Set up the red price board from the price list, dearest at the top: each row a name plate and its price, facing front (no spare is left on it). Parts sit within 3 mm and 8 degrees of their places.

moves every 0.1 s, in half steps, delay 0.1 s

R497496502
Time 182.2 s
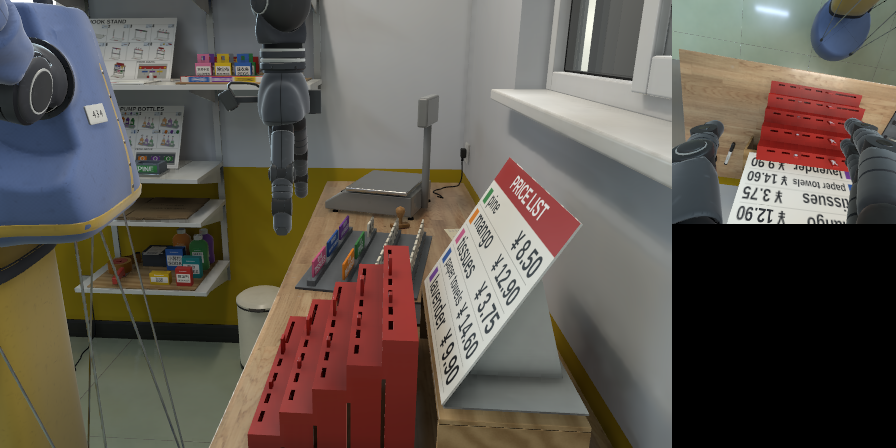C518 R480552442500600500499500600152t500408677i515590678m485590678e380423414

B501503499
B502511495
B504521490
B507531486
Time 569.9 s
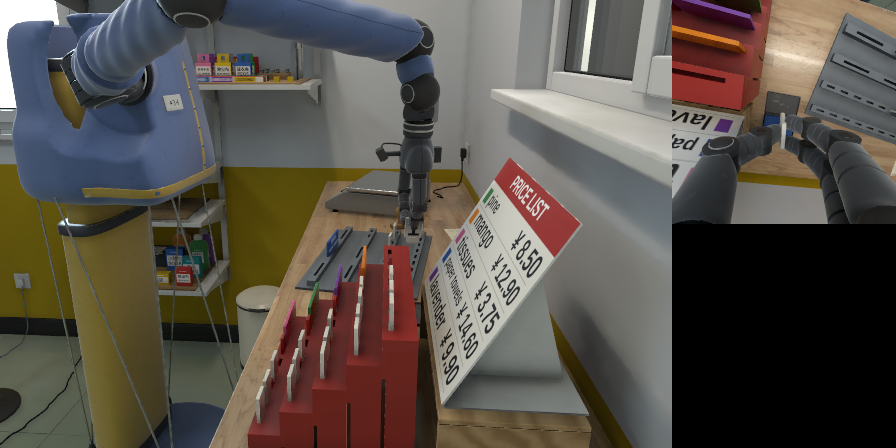C518 R538586534500600508499492600000t500487676i515510677m485509678e440476487

R492474466500536500500e475482489
R491474464498536501500
R491476464498536501500
R491478464500536500500
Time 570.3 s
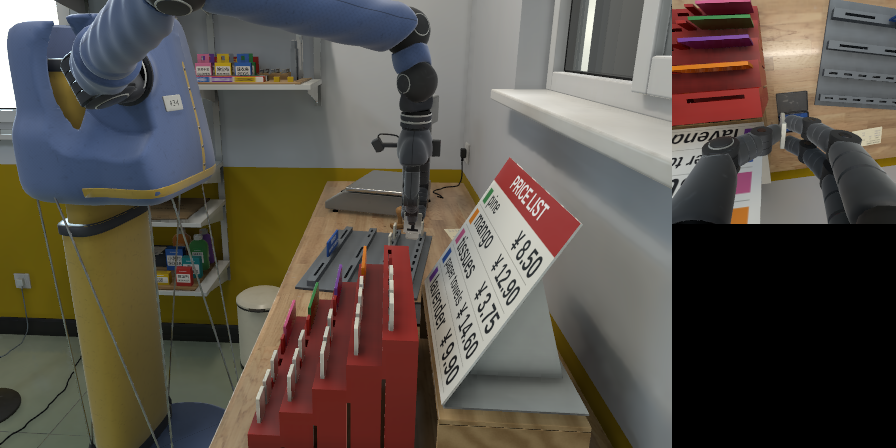C518 R536581526502600508526492596000t500487676i515510677m485509678e435472485

R491480464500536500500
R489480465498536501500e480502486
R490480467497536499500e482488492
R490480467497536499500e479478496
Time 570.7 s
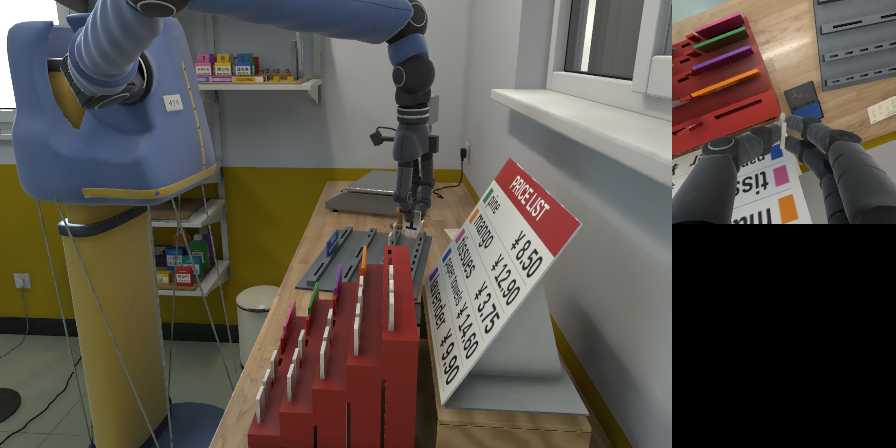C518 R534578517504600507552492585000t500487676i515510677m485509678e429473481

R488480463500536500500e480486493
R488482463500536500500
R488482463500536500500
R487484461500536500500
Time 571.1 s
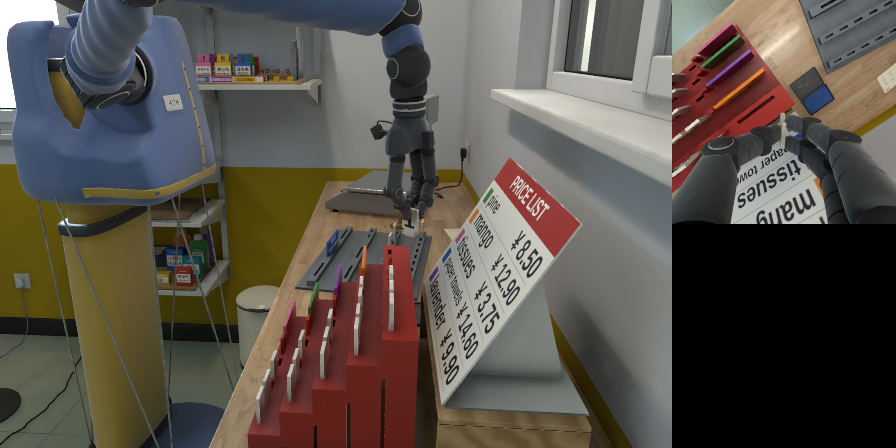C518 R532574509506600506573492568000t500487676i515510677m485509678e424469479

R487484461498538501500
R485484462498536501500
R485484462500536500500e482502489
R484486461500536500500e480490493
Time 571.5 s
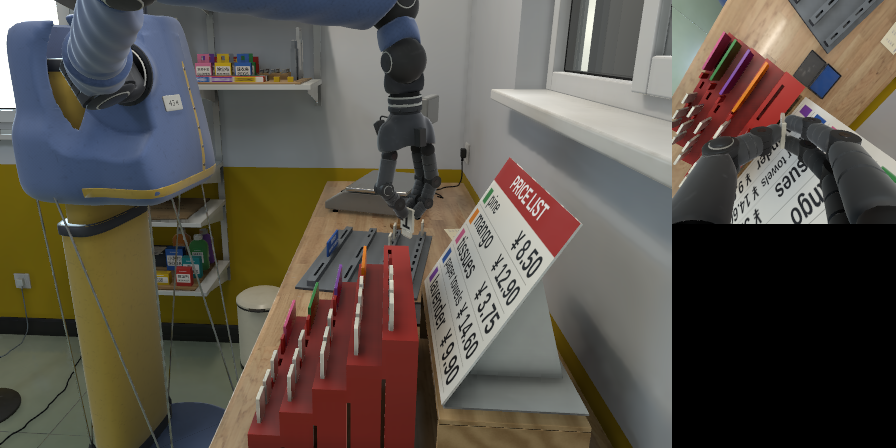C518 R530571500506600504589493546000t500487676i515510677m485509678e419471476

R483486459498536501500e480482498
R481486460498536501500e481490495
R480488458497536499500e480504489
R480492454500536500500e480512486
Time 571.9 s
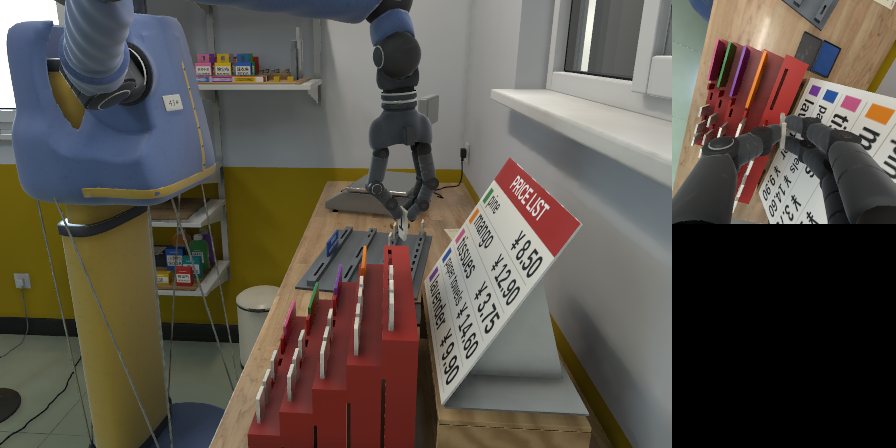C518 R526569490507600502598493520000t500487676i515510677m485509678e414468474

R479498452500536500500e480514486
R477506453498534501500
R478516455498528501500
R482530464500516500500
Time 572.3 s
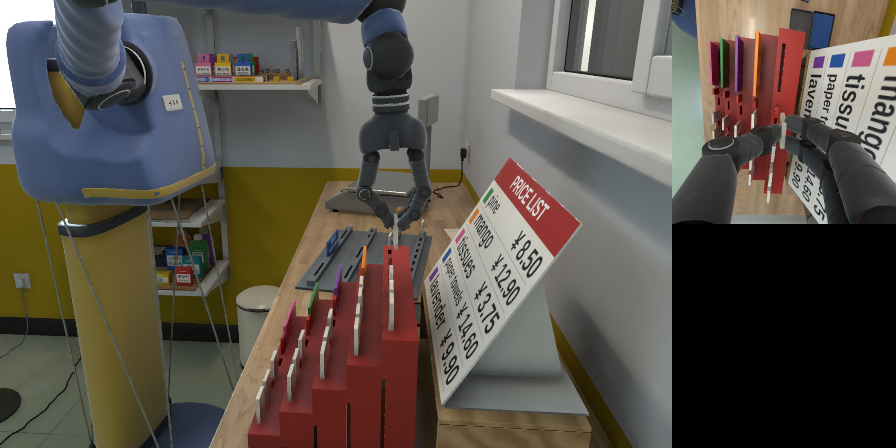C518 R522570479507600500600493494000t500487676i515510677m485509678e409470471

R486540476
R491536489
R496524500
R498514504
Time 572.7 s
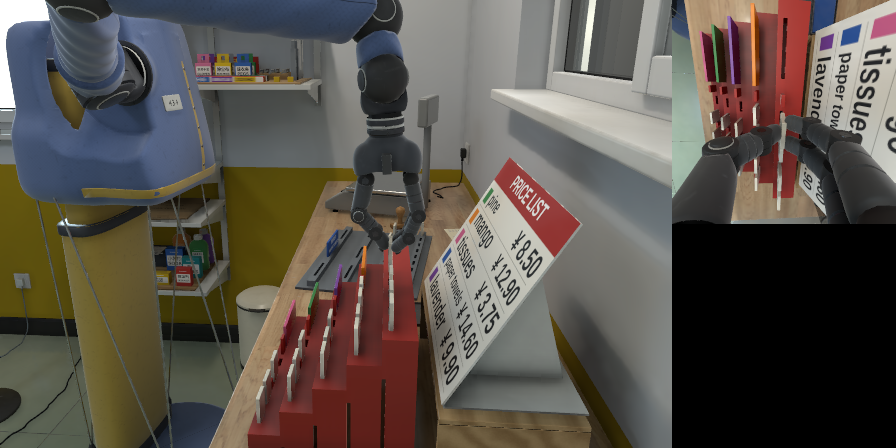C518 R520579474507600500599493489000t500487676i515510677m485509678e406475468

R498504504e505504501
R498500504e504500502
hold
hold
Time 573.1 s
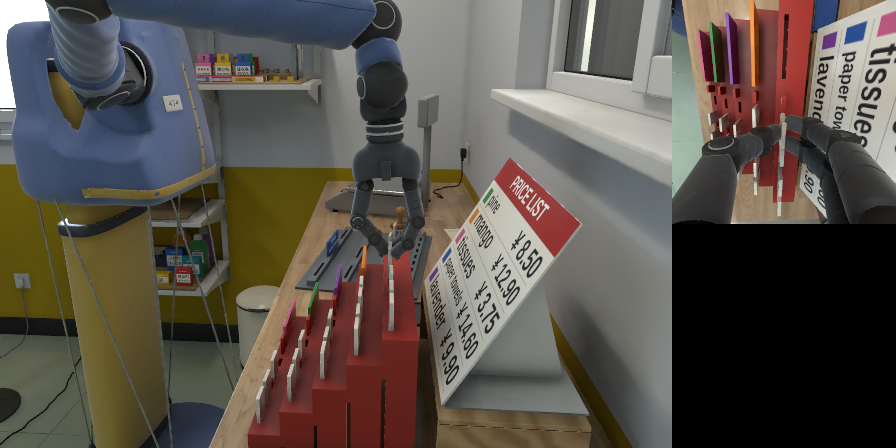C518 R519580474507600500599493489000t500487676i515510677m485509678e406475468

Rt500524488
hold
R499500503500496500500
R501504502500494500500
R501506502
R499506503499498498500
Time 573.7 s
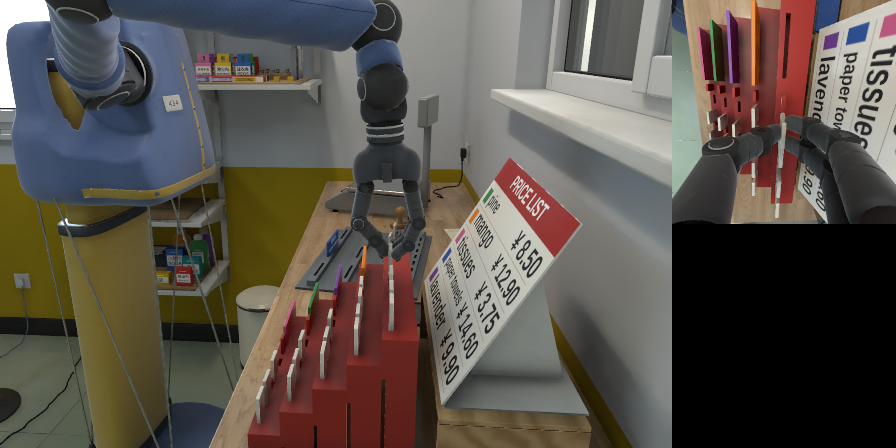C518 R520581474507600500599493492000t500487676i515510677m485509678e407476468

R498506504
R498508504
R498508504
R499508503
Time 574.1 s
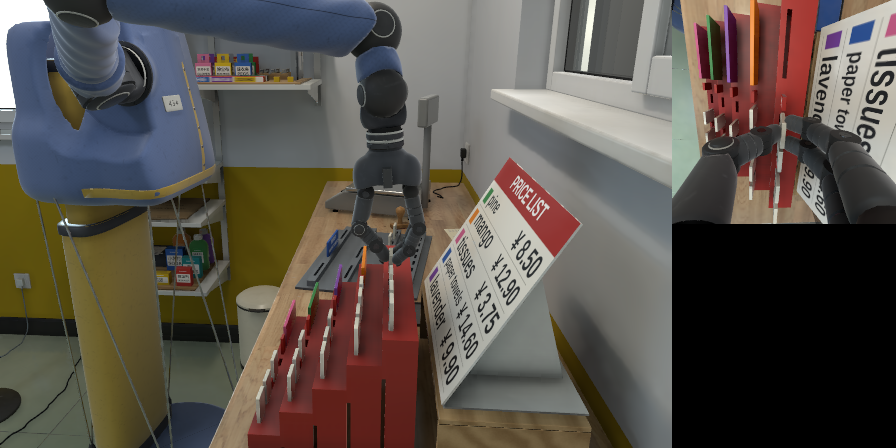C518 R520584474508600500599492493000t500487676i515510677m485509678e406477468

R499508503
R498506504
R498504504
R498502504
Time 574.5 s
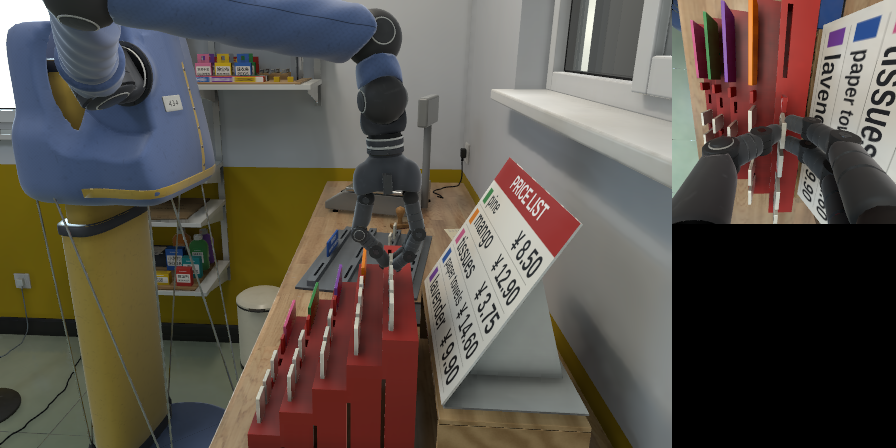C518 R520586474508600500599492493000t500487676i515510677m485509678e407478467

Rm500477488
hold
hold
Rt500512495i500491496m500488495
R499496503t500501500i500499500m500500501
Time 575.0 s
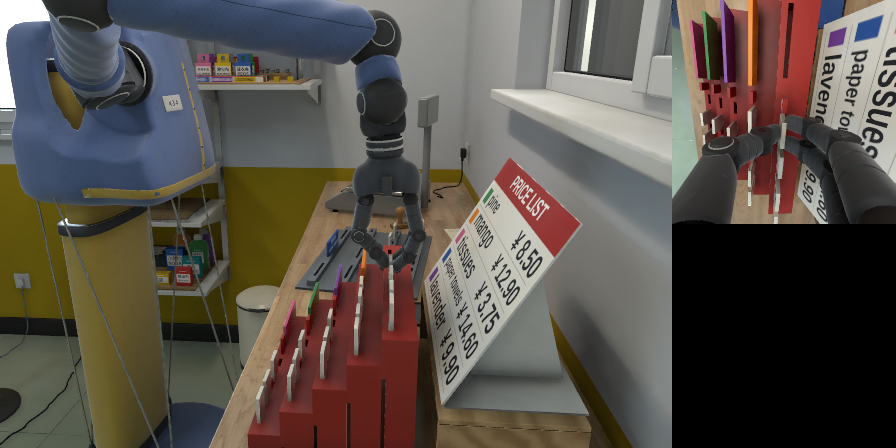C518 R520586474508600499599492493000t500487676i515510677m485509677e407478467

Rt500499500i500501500m500501500
R497494502t500498500i500502500m500503500
R497488502t500497499i500503499m500503499
R498478504t500492500i500509500m500510500
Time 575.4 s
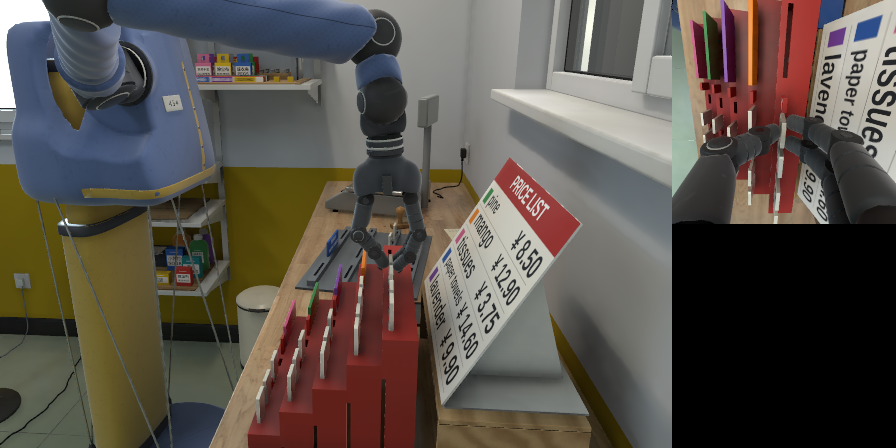C518 R520586474508600500599492493005t500484676i515512678m485512678e407478467

R497468511500498500500t500489500i500511500m500512500
R497462523500492500500t500493500e507482508
R497474546500482500500t500497500m500505500
R493490569500474500500
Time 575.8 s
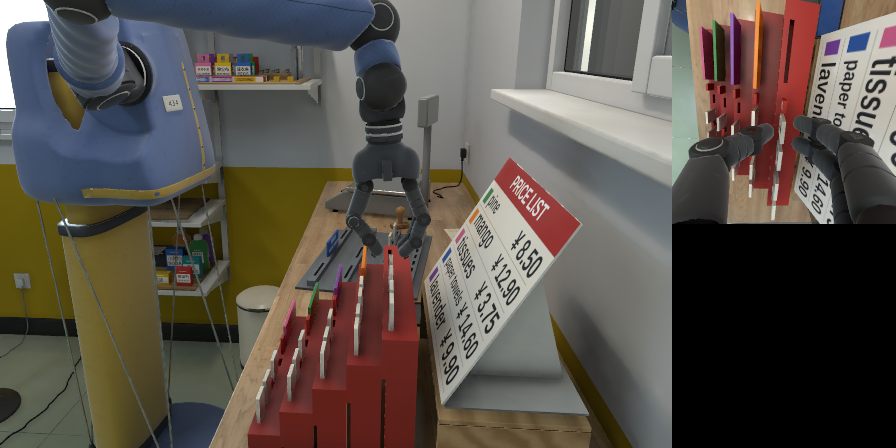C518 R520580477508600500600492497025t500475676i515522678m485523678e406475468

R490504578499466503500
R492506578501464502500e517494509
R493508580500462500500
R491506577500462500500
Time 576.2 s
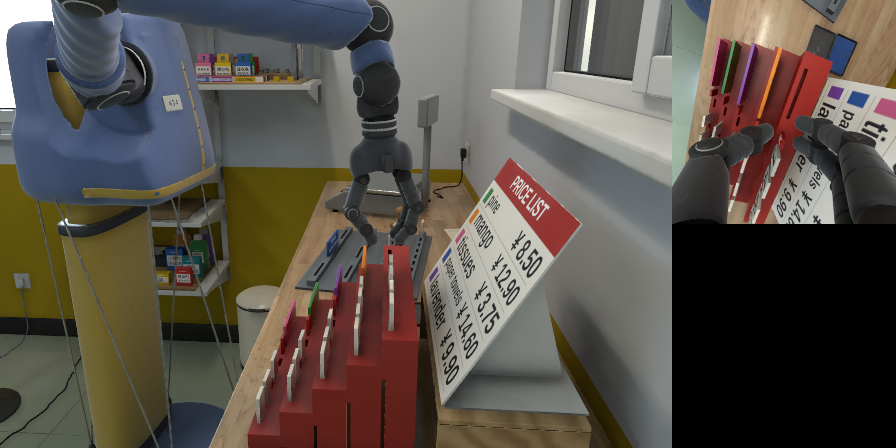C518 R518581493507600501597493522026t500475676i515523678m485523678e408473469

R492508574500462500500
R493508571503464501500
R492510570503464501500e519498510
R492510567502462499500e520494511
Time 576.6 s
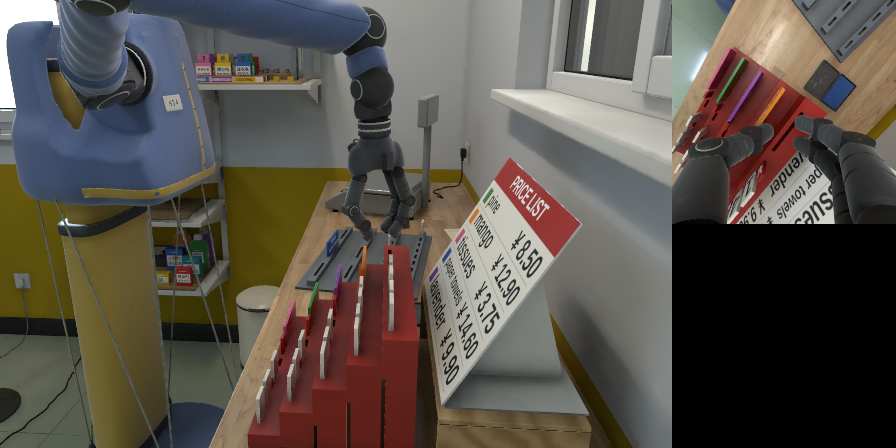C518 R517584508506600503587493548026t500475676i515523678m485523678e411473471

R492508567500462500500
R492508567500464500500
R492510567502464499500
R492510562503462501500
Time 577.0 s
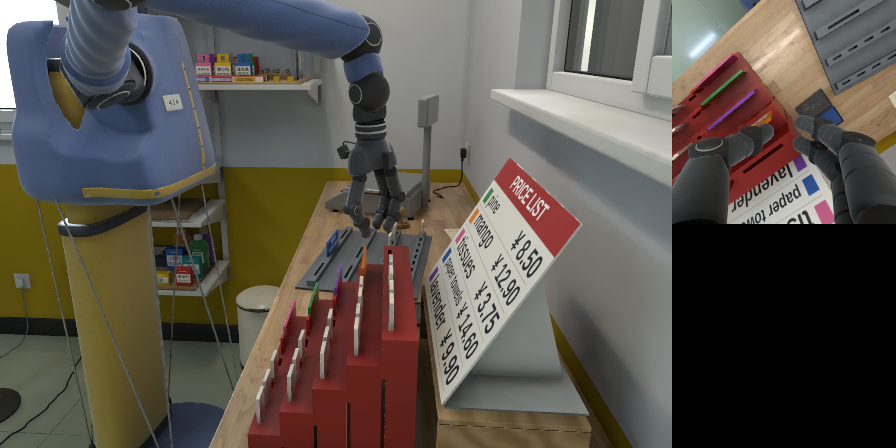C518 R516586522505600505570493571026t500475676i515523678m485523678e416471474

R491510561501462502500e528496516
R492512562500464500500e529494518
R490512563500464500500e528500516
R489512562500462500500e528500516
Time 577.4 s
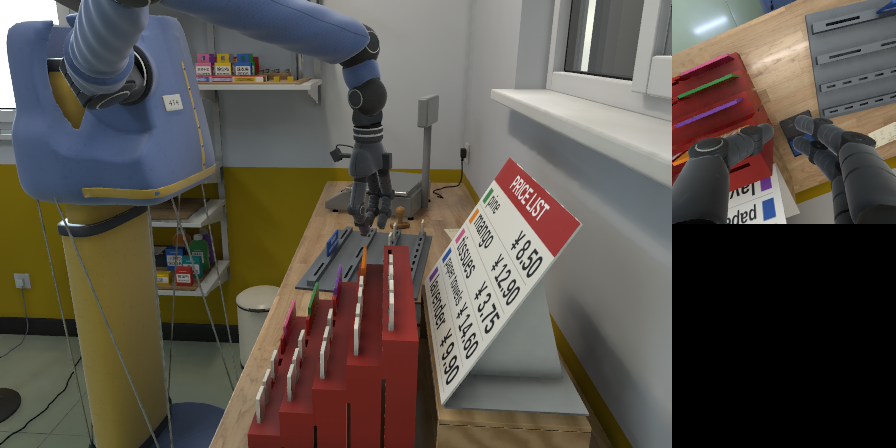C518 R515590535503600506548493587026t500475676i515523678m485523678e422469478

R488514560502462499500e526498517
R487516561502464499500e529504518
R486516559500464500500e531508517
R487518561500462500500e533504520
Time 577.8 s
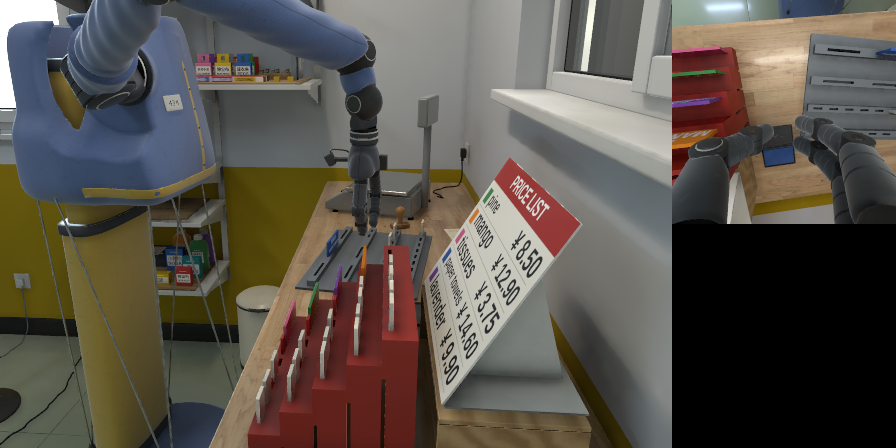C518 R512593548502600507522493597026t500475676i515523678m485523678e428468482

R487518561500462500500e533502520
R486518559501464502500e533504520
R486516559503464501500e532504523
R485518562502462499500
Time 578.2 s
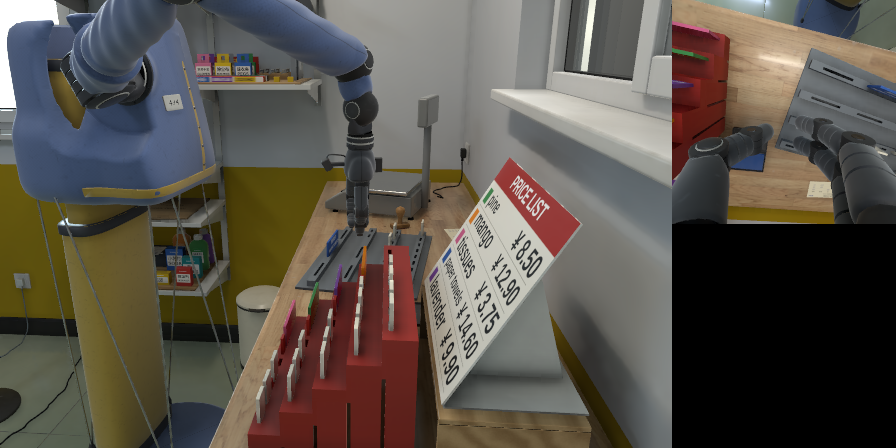C518 R510598561499600507494493600026t500475676i515523678m485523678e436468487

R485516562500462500500
R485514562500462500500
R488514563500464500500
R488514563500464500500e538502534
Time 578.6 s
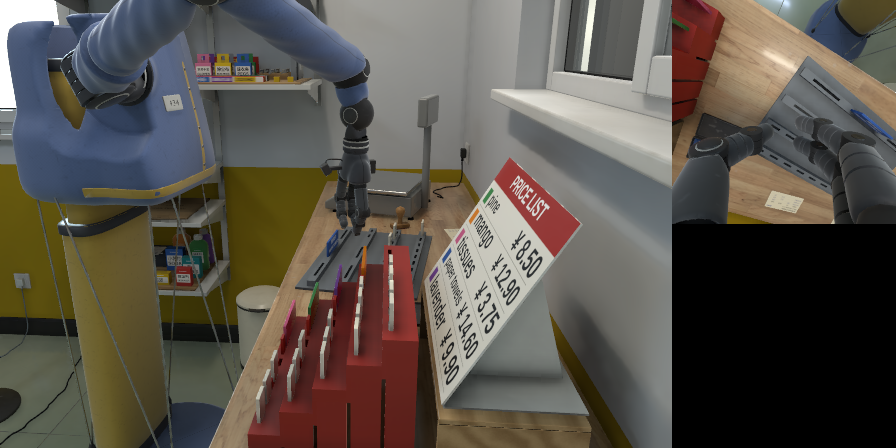C518 R507602574497600507465493594026t500475676i515523678m485523678e444468494

R486514564502464499500e537500536
R484514565502462499500e537502536
R484516565500462500500e539504540
R485516566500464500500e541506543
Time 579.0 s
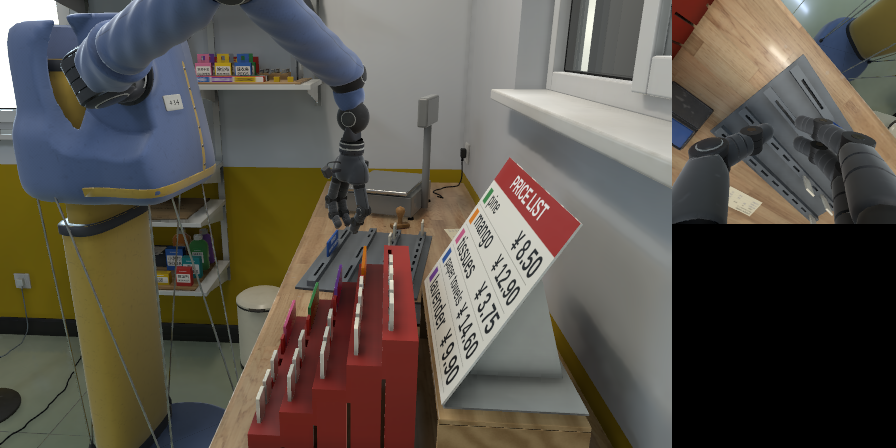C518 R505606587496600506441493580026t500475676i515523678m485523678e453467503

R486514568500464500500e541504548
R485514569500462500500e541506548
R481518571500462500500e542508552
R483518575502464499500e541508555
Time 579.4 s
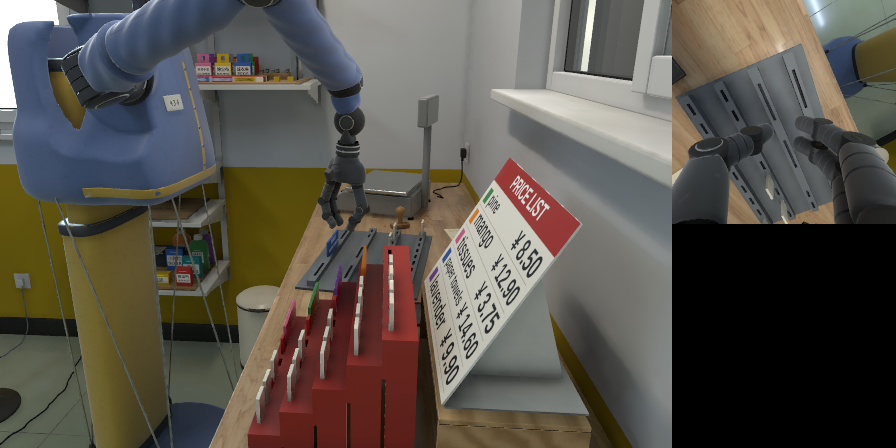C518 R502610602494600504421493560026t500475676i515523678m485523678e462468514

R482520577502464499500
R482520580500464500500
R481522578500466500500
R483522575500470500500e540514565
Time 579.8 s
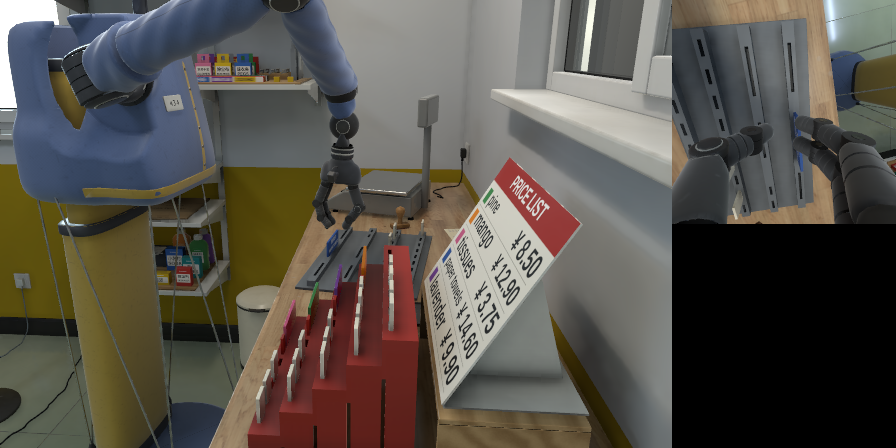C518 R498614618493600502407493537026t500475676i515523678m485523678e472469529

R485522566500480500500e534516559
R486522556e528522544
R490522538502498499500e518524524
R495518519
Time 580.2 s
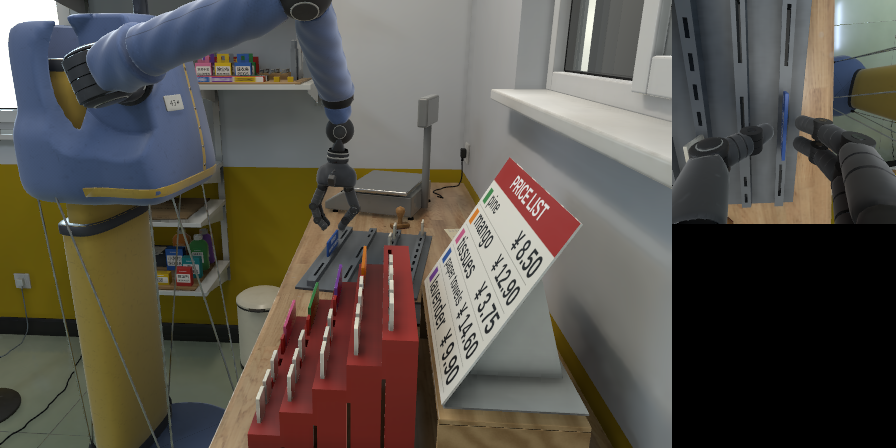C518 R495620631493600501403493525026t500475676i515523678m485523678e480472542

R498512508
R498506504
R498502504
hold
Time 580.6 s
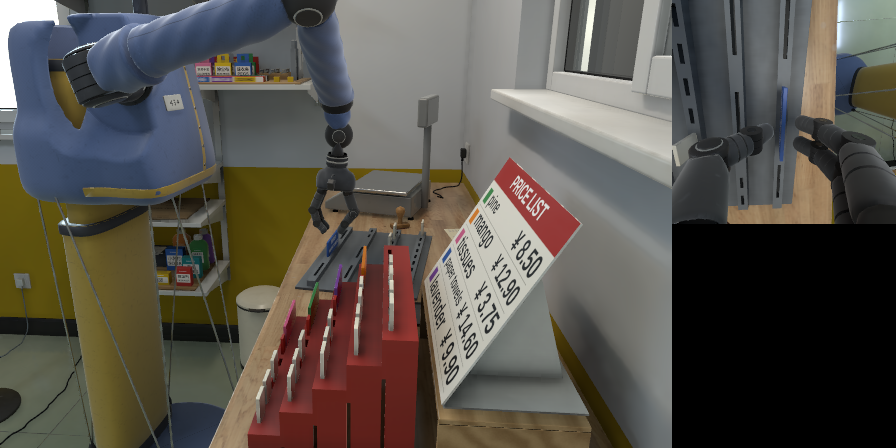C518 R495623632493600502403493525026t500475676i515523678m485523678e482475544

R499498503
hold
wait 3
R498500501
hold
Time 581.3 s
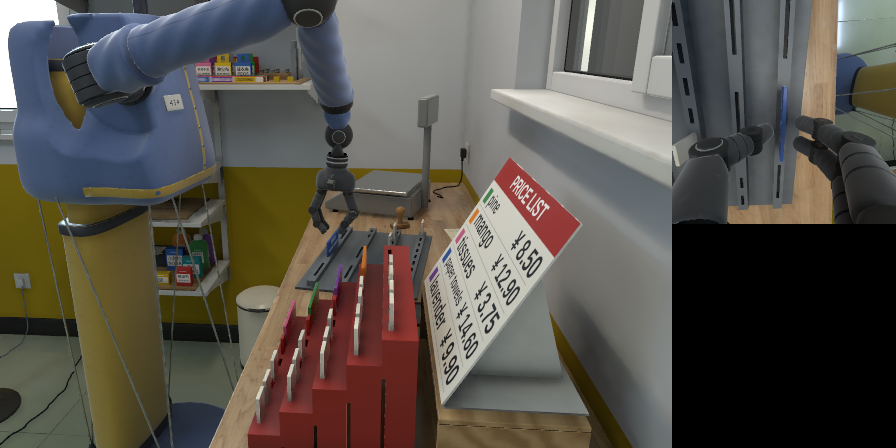C518 R495623632493600502403493525026t500475676i515523678m485523678e482475544

hold
hold
R499508505t500504500i500496500m500495500
R499518505
R499524505t500504500i500496500m500495500
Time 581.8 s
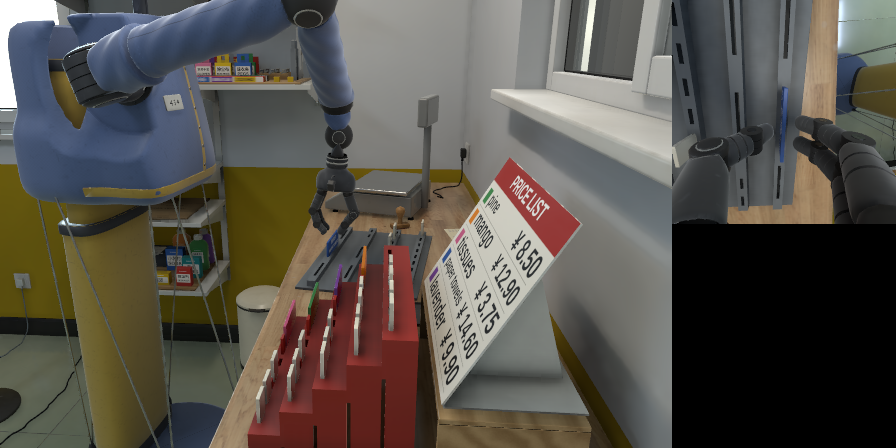C518 R495624632493600502403493525025t500476676i515523678m485523678e482476544

R498524504t500504500i500496500m500495500
R497518502t500504500i500496500m500495500
R498510501500500500500t500504500i500496500m500495500
Rt500504500i500496500m500495500
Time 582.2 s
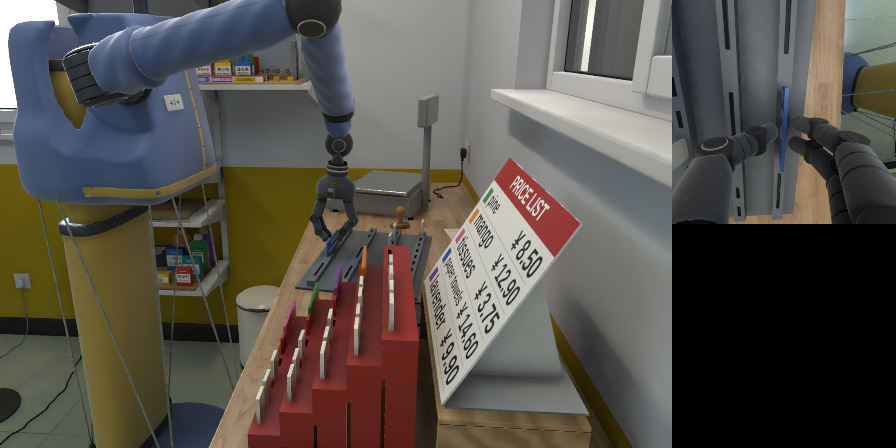C518 R495629633493600502403493525013t500481676i515518678m485516678e484480545

Rt500504500i500496500m500495500
R498498504t500504500i500496500m500495500
Rt500504500i500496500m500495500
Rt500499500i500496500m500500499
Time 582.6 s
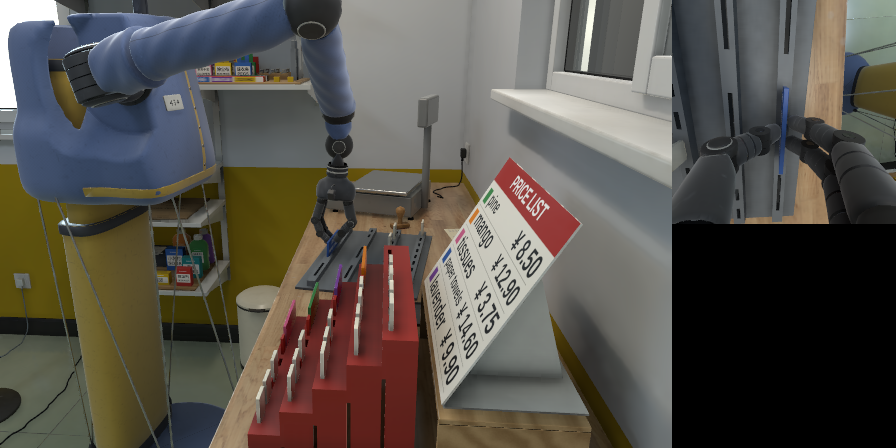C518 R495630633493600502403493525005t500485676i515513678m485512679e484481545

R499498503i500495500m500500499
R499496503t500510496i500494497m500491496
R499492503t500521490i500488494m500483493
R499486503t500528485i500483491m500478490
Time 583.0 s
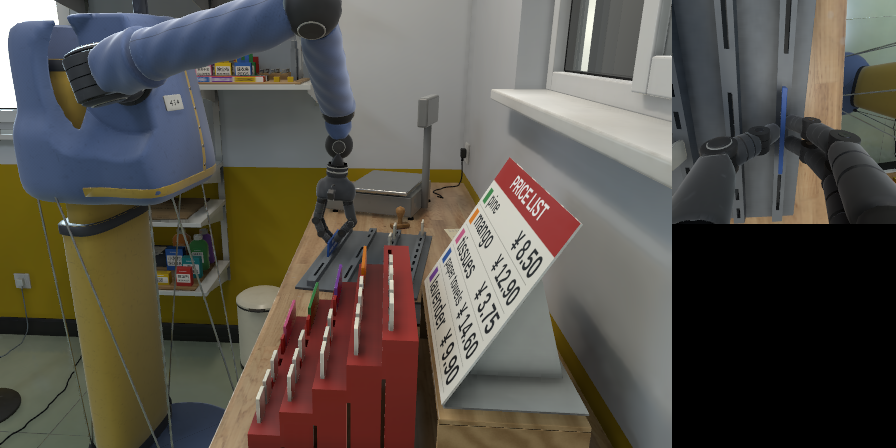C518 R495630633493600502403493525003t500485677i515510678m485510678e484481545

R498478501t500526486e494482497
R499466498500502500500
R499458491500506500500t500525487
R504458475500514500500
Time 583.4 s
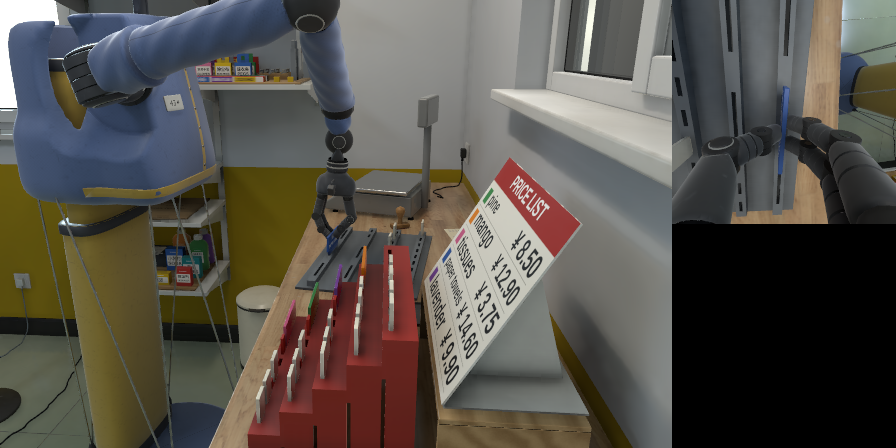C518 R495625633493600502404493525000t500487676i515510677m485509678e482477544

R508460458500522500500
R513460446500530500500
R512462440498536501500e462482439
R510466441498538501500e461484437
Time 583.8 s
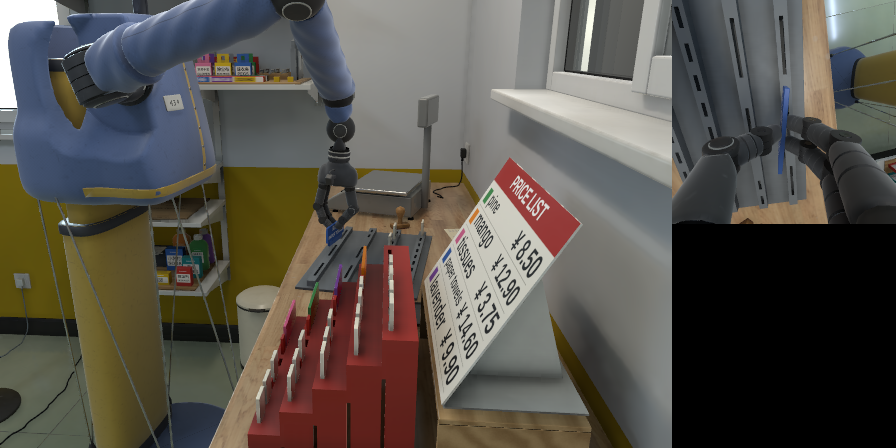C518 R498616622494600504410493543000t500487676i515510677m485509678e474471530

R511468443498538501500e461490437
R512470445498538501500e461494441
R511472447500538500500e461496444
R510472450500538500500e461494449
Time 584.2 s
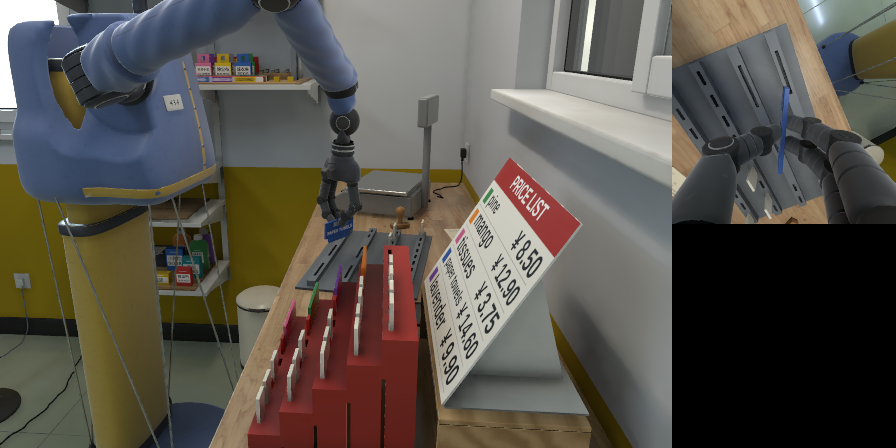C518 R500609609495600505426492567000t500487676i515510677m485509678e465469517

R510472450498536501500
R510474450498536501500
R511476452500538500500
R510476453500538500500
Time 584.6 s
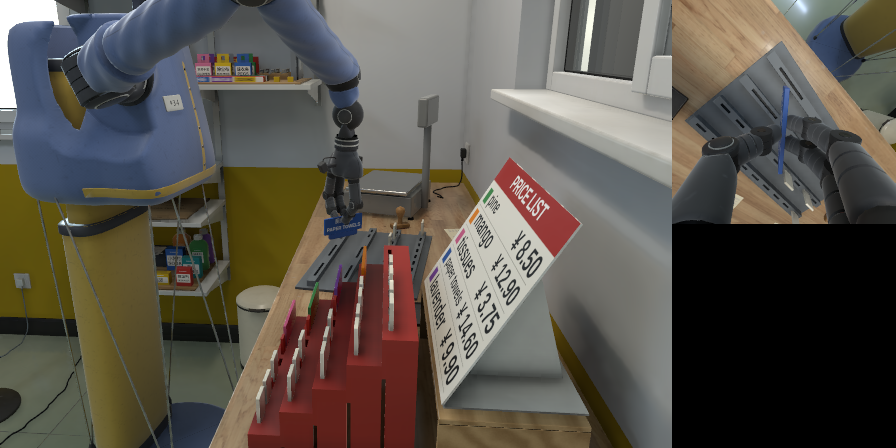C518 R502604599496600506445492583000t500487676i515510677m485509678e459468510

R509478451498538501500
R508478454498536501500e466496464
R509478456500536500500e465494467
R509478456499538498500e466502464
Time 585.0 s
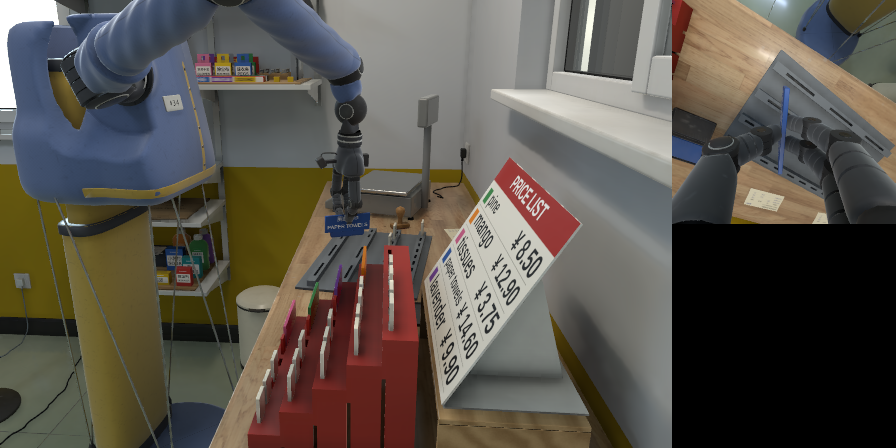C518 R505600588497600508471492595000t500487676i515510677m485509678e451467501

R509478456497538499500e468508465
R509478456498538501500e468506468
R509478456498538501500e466500469
R509476456500538500500e467502471
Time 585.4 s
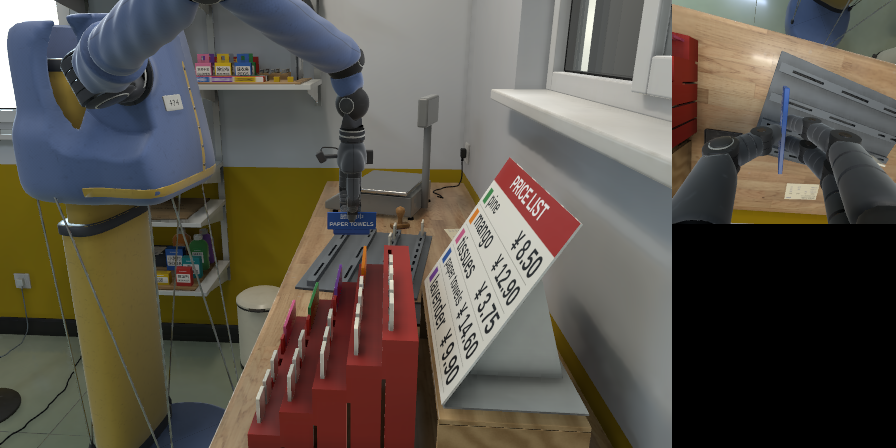C518 R507596577500600508499492600000t500487676i515510677m485509678e443467494

R509476456500536500500e468502472
R509474456498536501500e469502474
R507472457498538501500e470504476
R507470457499538498500e468502477
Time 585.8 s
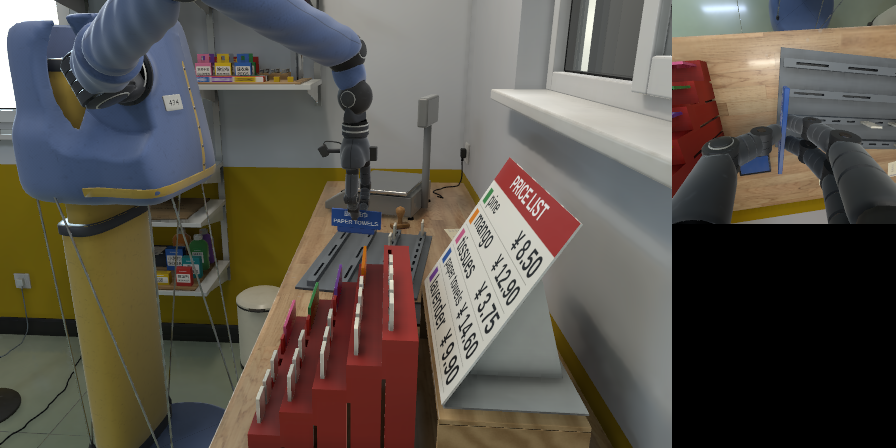C518 R509590565502600508530492595000t500487676i515510677m485509678e434467487

R509472456499538498500e469498479
R509472456498538501500
R509474456498536501500
R509476456500536500500
